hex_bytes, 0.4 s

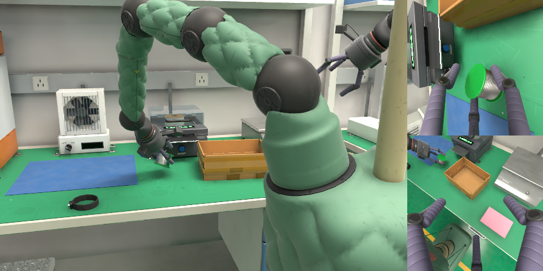R 370 115 1070, -56 66 50, 30 -40 87, 102. L -132 392 1198, 32 68 66, 56 42 -71, 60. Camera 463, 0 26 97, 100 0 0

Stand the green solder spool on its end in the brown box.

8008008008008008000008078B27975F46E09ED851
